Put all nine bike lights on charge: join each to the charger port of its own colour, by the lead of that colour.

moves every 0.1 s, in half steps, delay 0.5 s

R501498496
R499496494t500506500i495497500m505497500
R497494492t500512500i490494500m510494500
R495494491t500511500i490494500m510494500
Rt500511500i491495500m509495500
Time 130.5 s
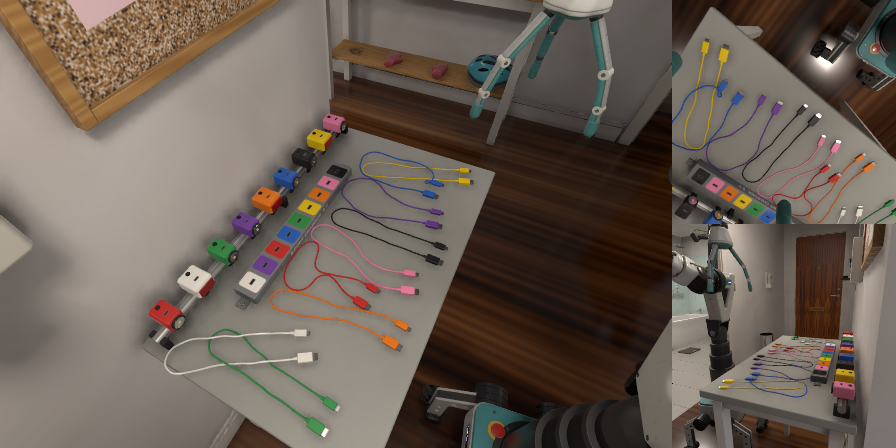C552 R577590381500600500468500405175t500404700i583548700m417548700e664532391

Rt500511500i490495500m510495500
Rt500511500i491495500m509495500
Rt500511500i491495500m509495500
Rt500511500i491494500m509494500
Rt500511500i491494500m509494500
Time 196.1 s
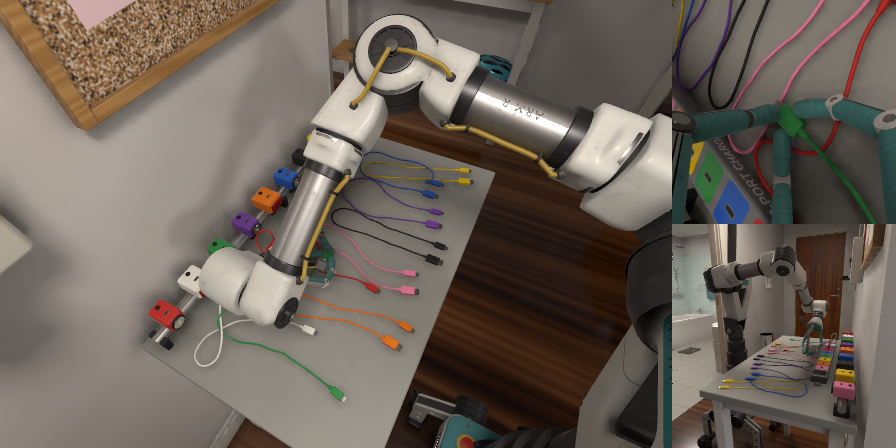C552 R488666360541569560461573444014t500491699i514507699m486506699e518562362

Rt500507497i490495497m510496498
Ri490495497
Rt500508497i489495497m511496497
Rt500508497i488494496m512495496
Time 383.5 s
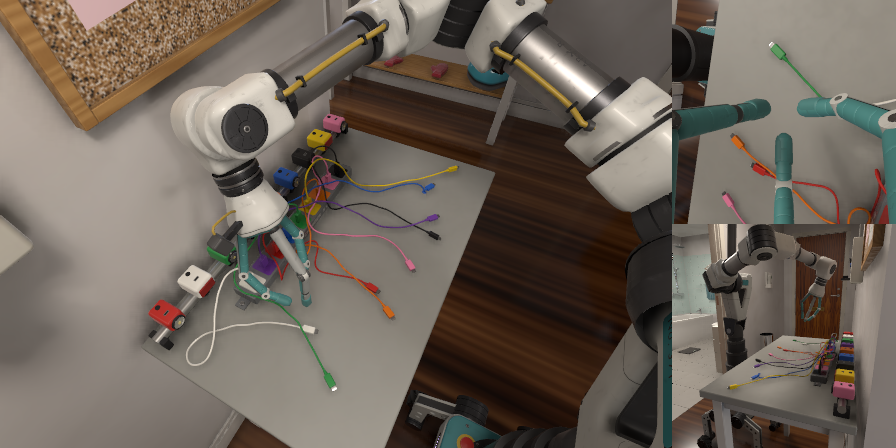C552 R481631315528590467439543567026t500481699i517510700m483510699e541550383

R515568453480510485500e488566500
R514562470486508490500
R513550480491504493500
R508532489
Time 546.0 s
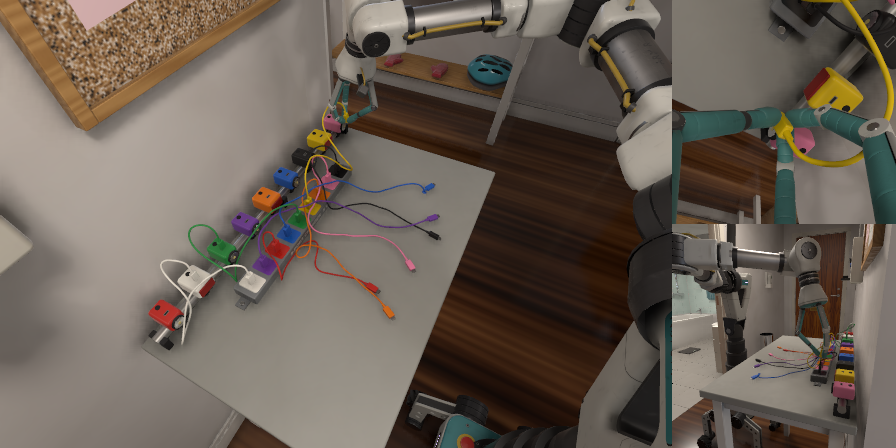C552 R502638440487597520408481534000t500491694i503505700m497503702e602564407

R553528478489482463500
R553530478491482463500
R553534478491482463500
R550536481493482463500
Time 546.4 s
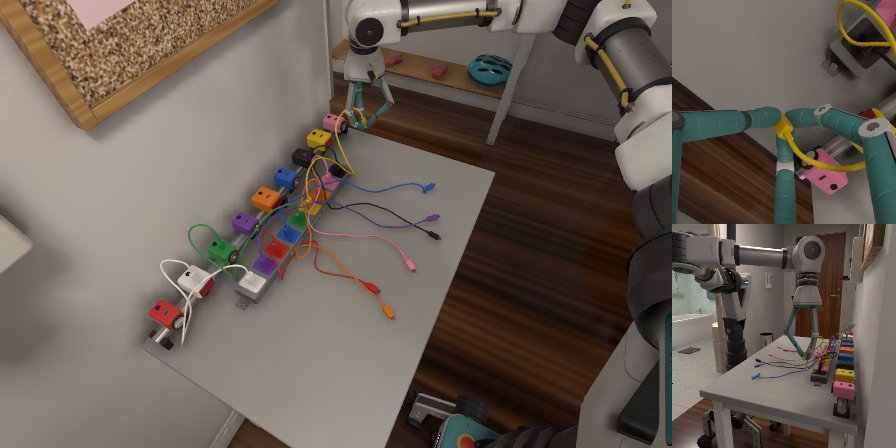C552 R513640437505599509403503524000t500491694i503505700m497503702e599564407

R550540481493482463500
R548542481495480462500
R548544481495480462500
R546546481497480464500
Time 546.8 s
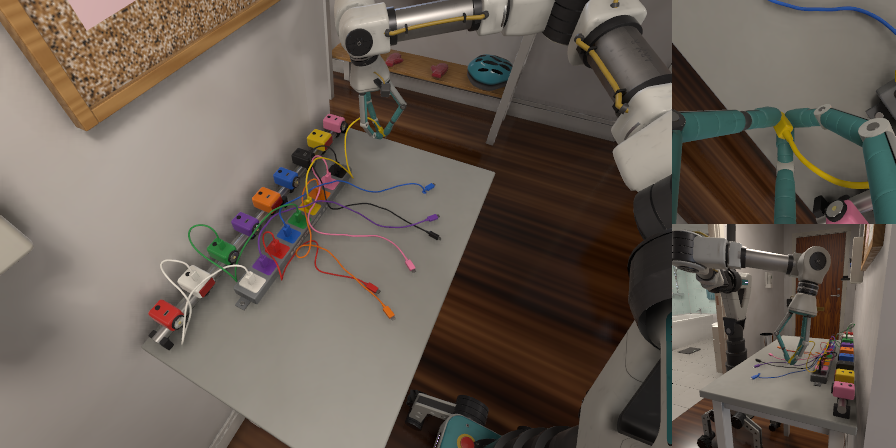C552 R524645433525597504404525512000t500491694i503505700m497503702e594563407

R546546483499482466500e459522498
R544548485500484470500e465520497
R541544490500488474500
R535536493499492482500
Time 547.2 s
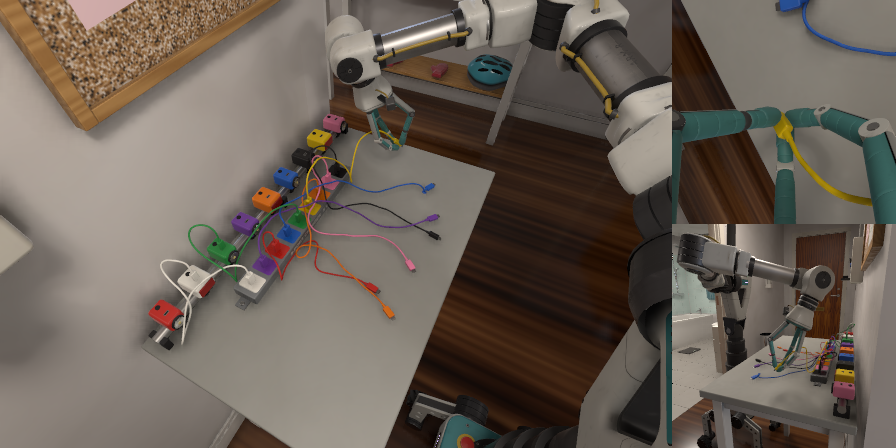C552 R534651431546589504411546501000t500491694i503505700m497503702e589565406

R528528496501494490500
R518516497
hold
hold
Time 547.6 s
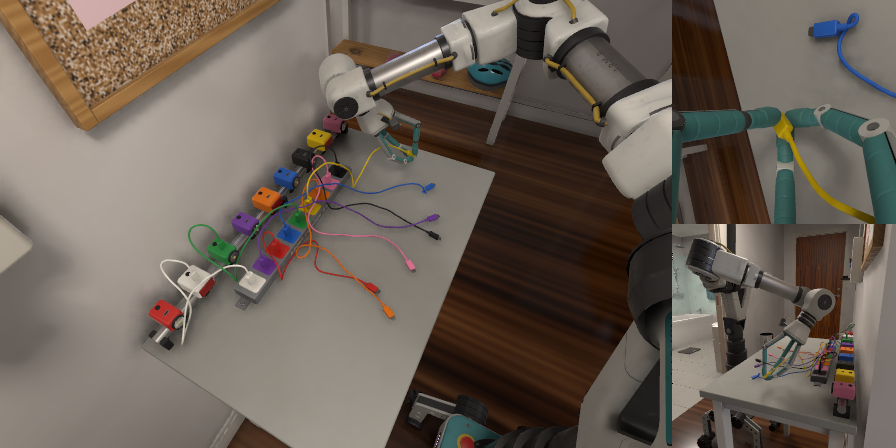C552 R543659429562578509423563491000t500491694i503505700m497503702e582568406

hold
R504500497t500520493i463475476m540475473
R506502497t500514495i473482484m530482482
Rt500505499i490494496m511494495
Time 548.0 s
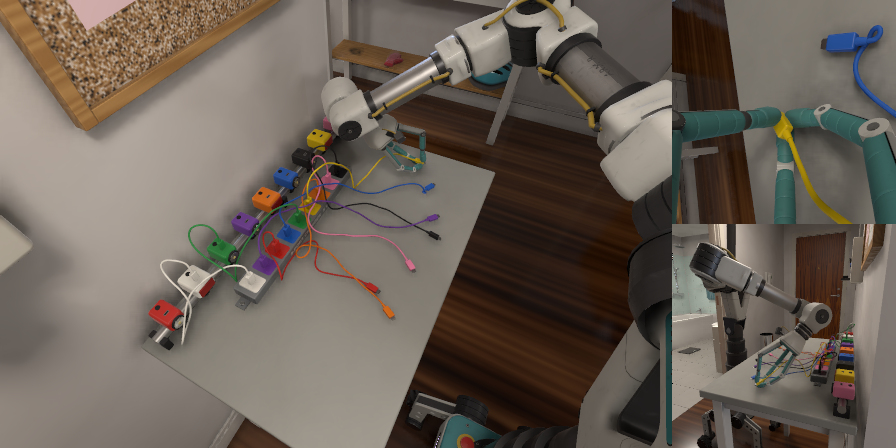C552 R548664428568572512429569487000t500491694i503505700m497503702e581571406

Rt500499500i500501500m499500500
Ri501500500m499500500
Rt500499499i501500499m500500499
Rt500499499i502500499m500500499
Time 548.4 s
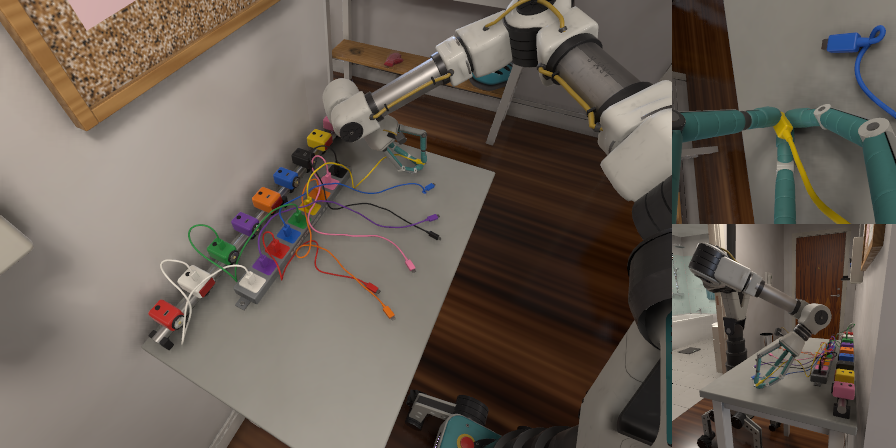C552 R549665429568572512429569487000t500491694i503505700m497503702e581571406

Rt500493501i505502499m496502498
Rt500486504i511504500m490505498
Rt500487504m488506498
Rt500494503i507502500m493503499
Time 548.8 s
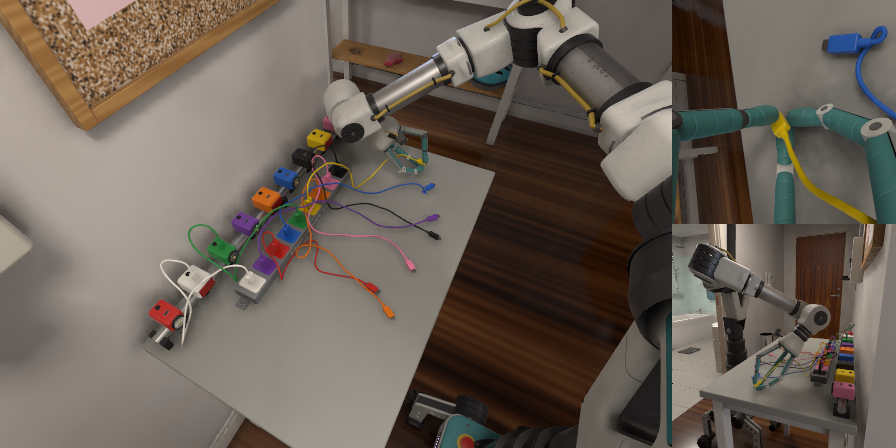C552 R549665428568572512429569487006t500488695i505507700m494505702e582571406

Rt500500501i504502500m496502500
Rt500503501
Rt500503501i503501501
Rt500504500
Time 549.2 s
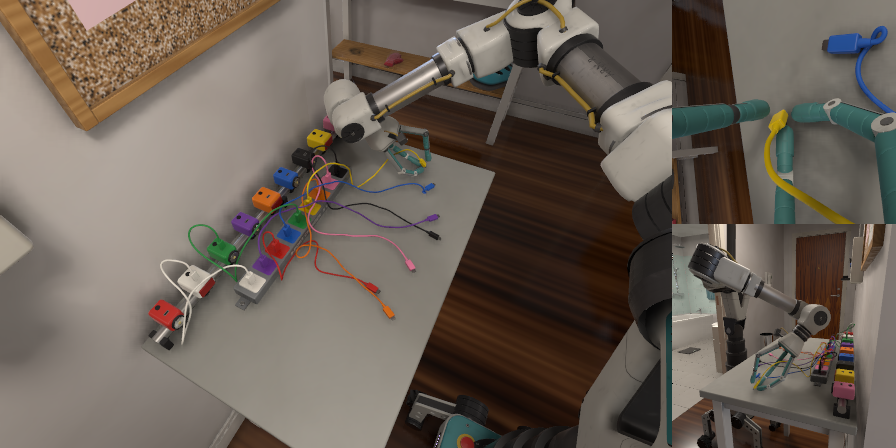C552 R549665428568572512429569487022t500477697i513508699m488508700e582571406

Rt500504500i502502501
Rt500503500
Rt500502500m498502501
R502496498
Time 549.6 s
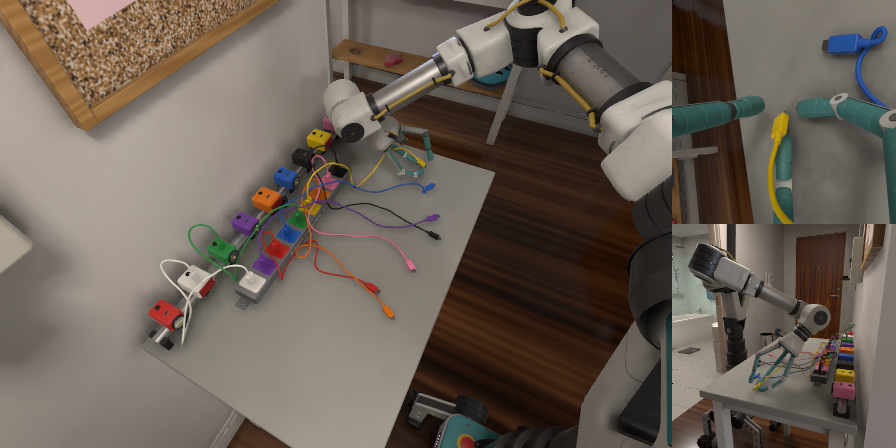C552 R549665428568572512429569487029t500476699i517509699m483509699e582571406

Ri501502501
R502494498m499502501
R500492498
R501484496502500498500i500502500
R501474494i499500500
R504462487501500496500m501499500
R507452479501500496500i499499500
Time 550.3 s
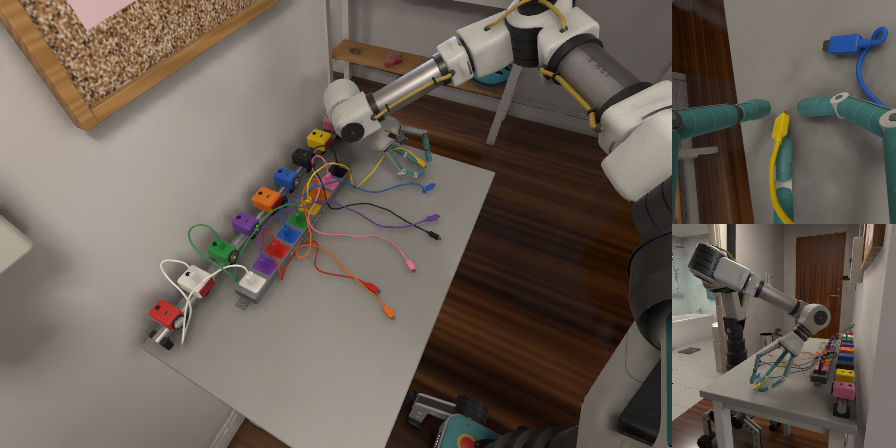C552 R549665428568572512429569487027t500481700i518510700m482510699e582571406

R512448472501500494500
R513450468501500494500
R512462472
R509474478499502496500
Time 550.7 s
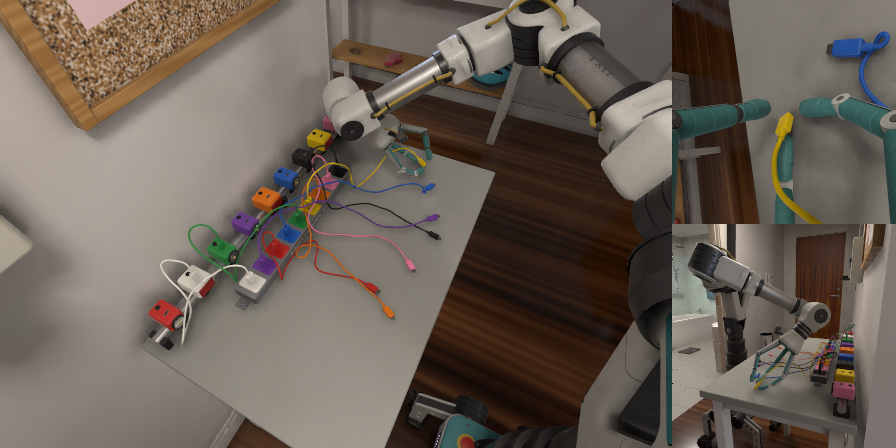C552 R549663428569572513430570488028t500481700i517511700m482511700e582571406

R504484487
Re494496499
hold
hold
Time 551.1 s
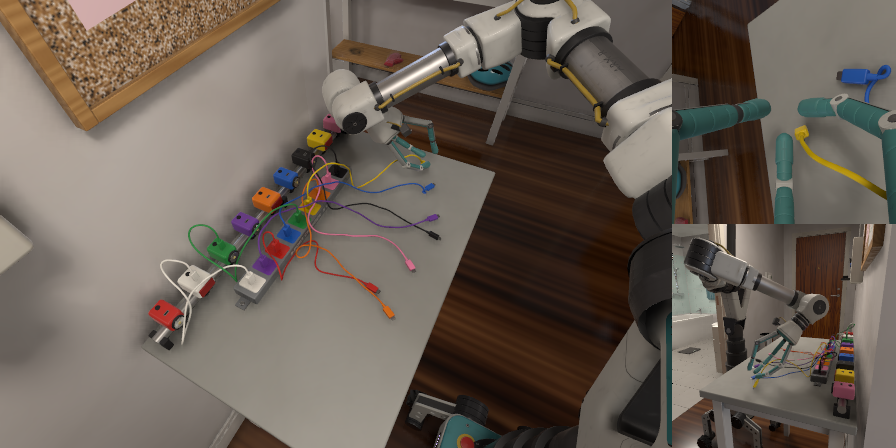C552 R551654424571569513432572488027t500481700i517510700m483510700e584568406

R501498496
hold
hold
hold
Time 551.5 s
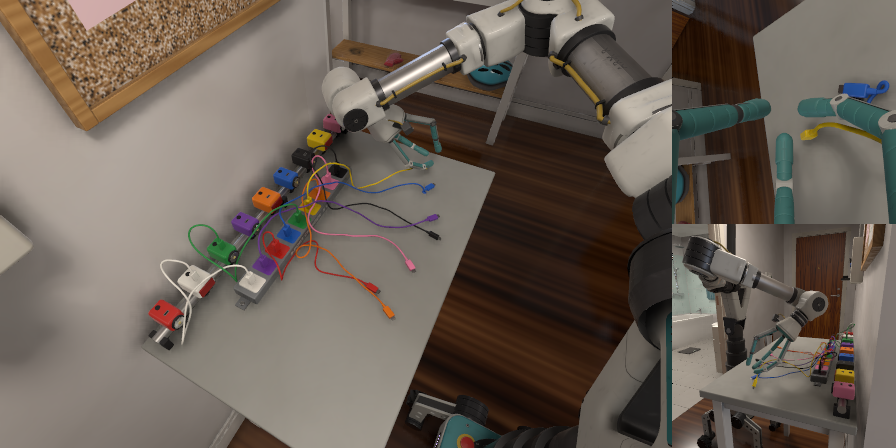C552 R552652422572568512433573488027t500481700i517510700m483510700e585567406

hold
hold
R501500496498492502500
R503502495495484505500
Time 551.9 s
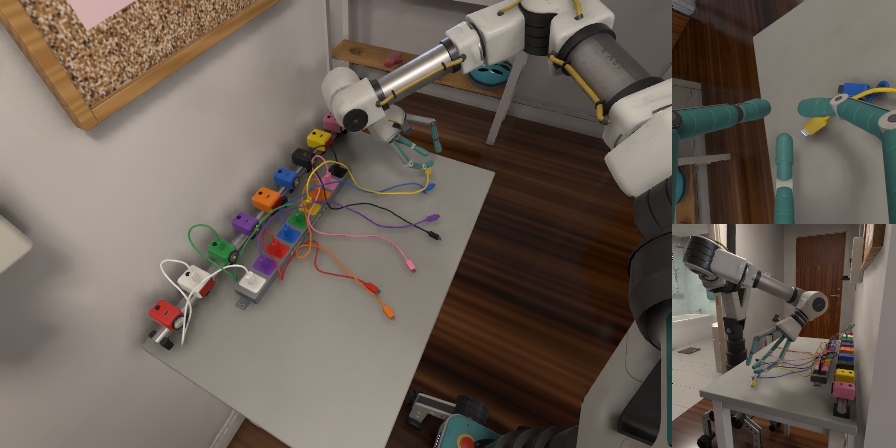C552 R552652422572568512433573488027t500481700i517510700m483510700e585566406

R505504493491474509500
R505506493488468514500
R507508493486464516500
R505508493484462516500
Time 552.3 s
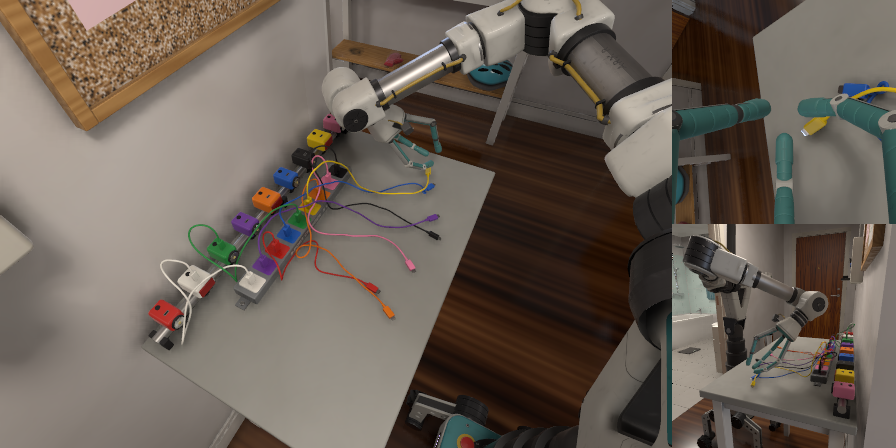C552 R552652422572568512433573488027t500481700i517510700m483510700e585566406

R507508493484462516500
R505510493484460516500
R507510493484460516500
R507510495484460516500e566510496
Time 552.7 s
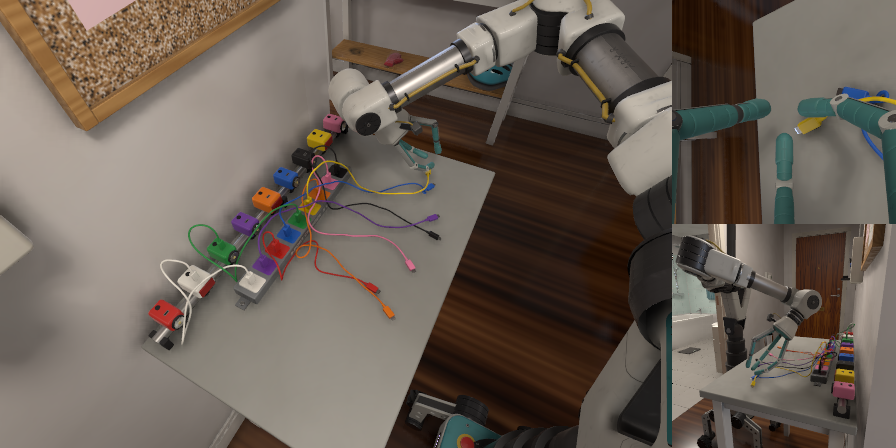C552 R552654422565573519432568474027t500481700i517510700m483510700e590567407

R507510495484462516500
R507510495484462516500
R507510495484462516500
R506510497486460516500
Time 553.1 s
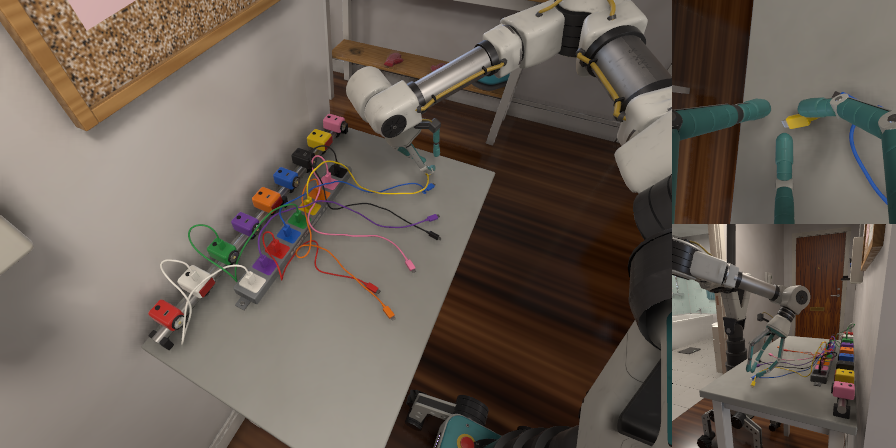C552 R552657422553581525434558452027t500481700i517510700m483510700e600568407

R506510497486460516500
R506510499486460516500
R508510499484462516500
R506510499484462516500
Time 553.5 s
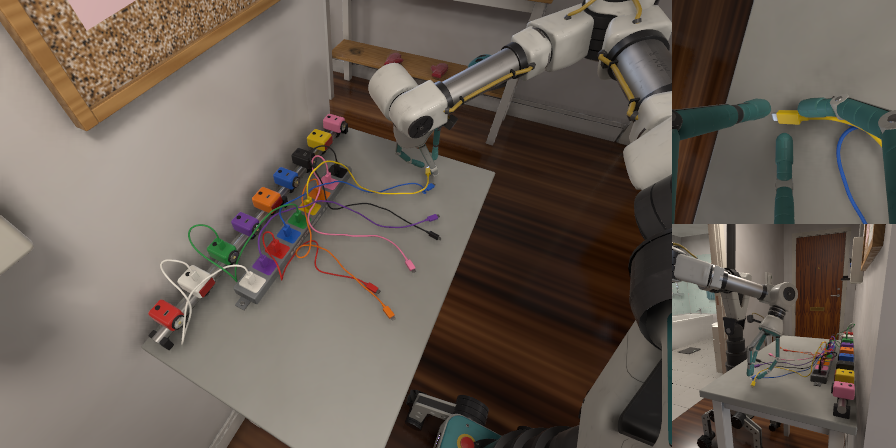C552 R552659421539588527443546432026t500481700i517510700m483510700e612570407

R506510499484462516500
R506508499486462516500
R506506499488468514500
R504502499490474512500
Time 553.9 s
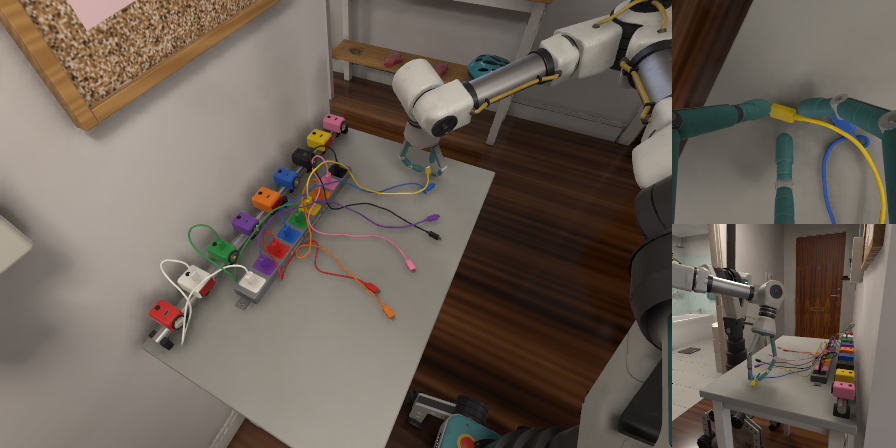C552 R552662422523593527457535417026t500481700i517510700m483510700e624575404

R504502497
R504504497
R506504497
R506502497
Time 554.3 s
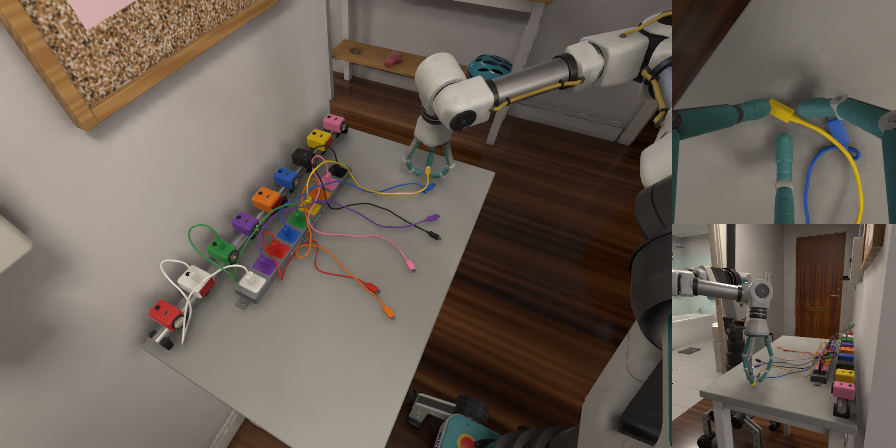C552 R552664422509597521474523406026t500481700i517510700m483510700e635579401

R506500497
R505500495
R503500495
hold
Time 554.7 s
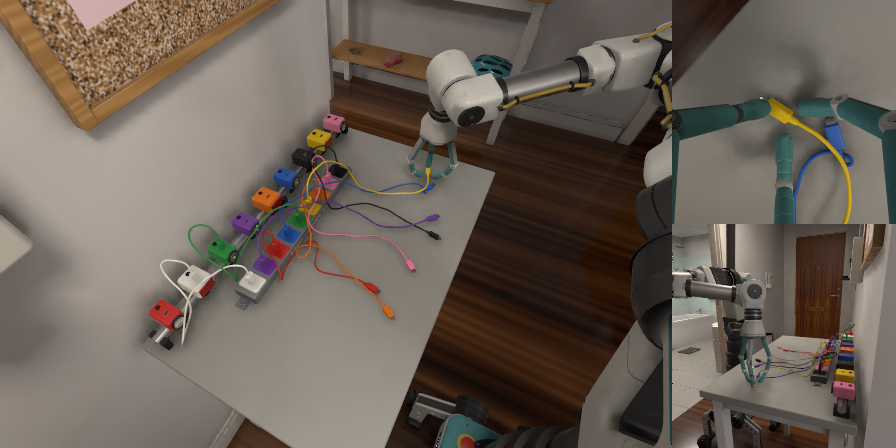C552 R552665421503598518482518403026t500481700i517510700m483510700e641581398

hold
R502500502504498499500t500502500i497498499m503498499
R503500506508498499500t500506498i492495497m508495497
R503500508508498499500t500510497i487492495m513492495
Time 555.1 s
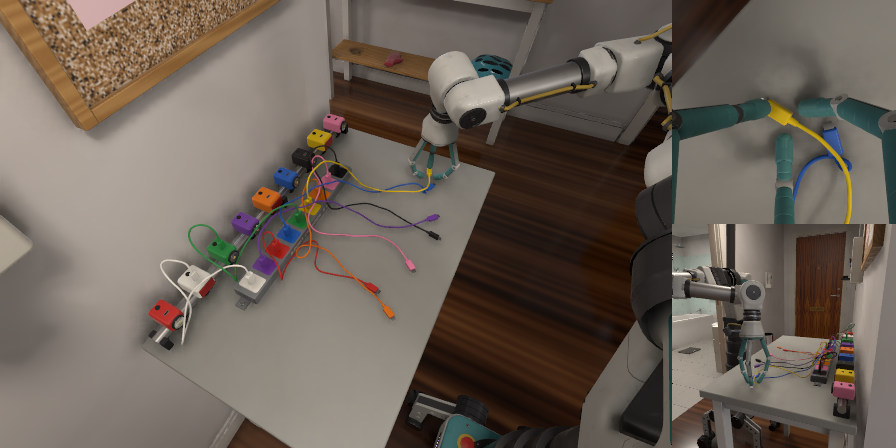C552 R553666421503598518481518403026t500481700i517510700m483510700e641582398

R503498508508500499500t500511497i486492495m514492495
hold
R502498500506500499500t500504499i492497498m508497498
R501498496514500496500i492498498
R501498492523500495500
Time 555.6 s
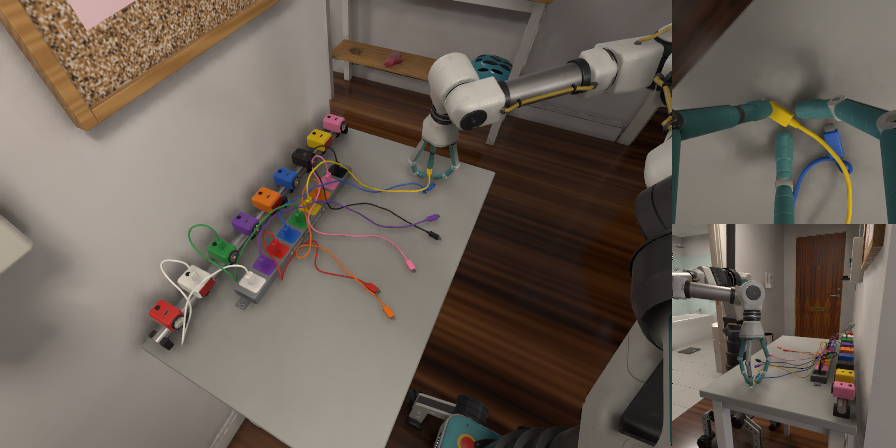C552 R553666422503598520482520404019t500483699i513508699m487508699e642582398

R499498490527500494500m509497497
R499498490528500496500
R499498490528500496500
R499498492526500496500
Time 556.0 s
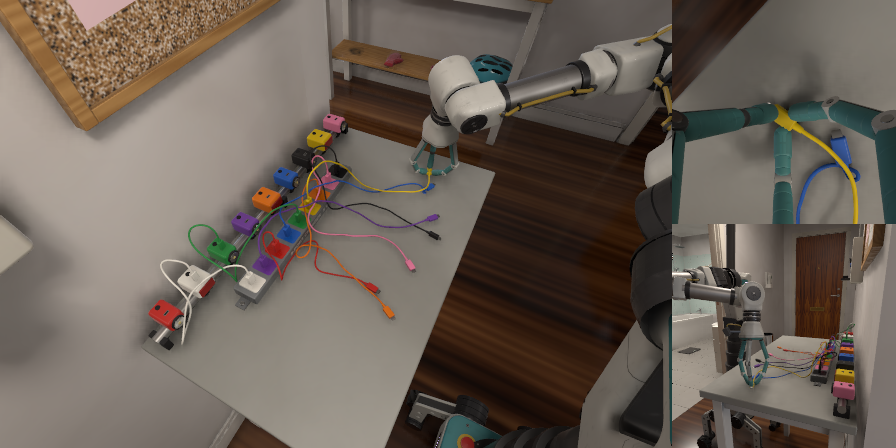C552 R554666423504597524482524404011t500488698i511505698m489505698e642582398

R499500490525500494500
R499500492525500494500
R499500490525500494500
R501500492526500496500t500503499i491498497m509498497e471508508
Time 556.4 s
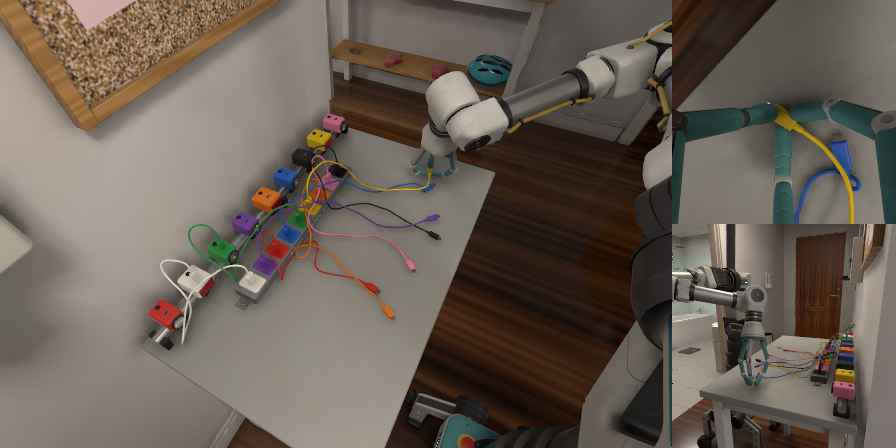C552 R554666423507593537483537409012t500488698i511506698m489506698e639581399

R501502492531500493500t500499500i494498498m506498498e462514514
R501504490535500493500t500497501i496499499m504500499e452522515
R499502490528500496500t500501499i492497497m508497497
R499500492t500504498i489496496m511496496
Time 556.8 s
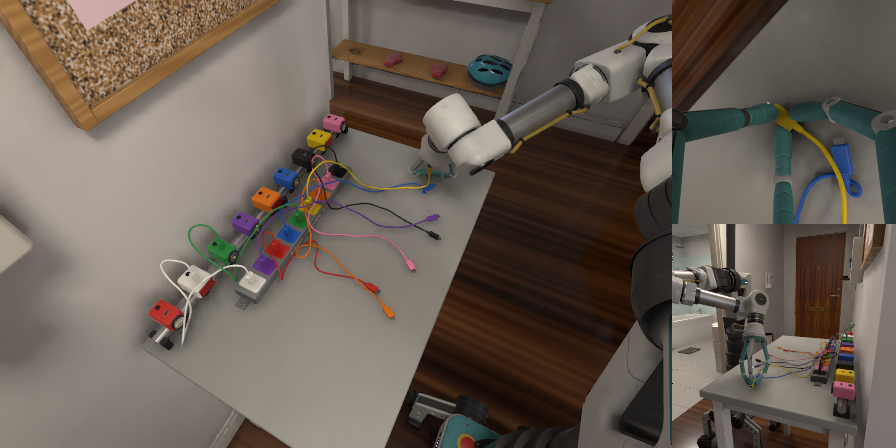C552 R554666423509586551485551416012t500488698i511506698m489506698e634581401

Rt500506498i488495495m512495495
R502500498i488496496m512496496
Rt500498501i493500498m507500498
Rm508500498
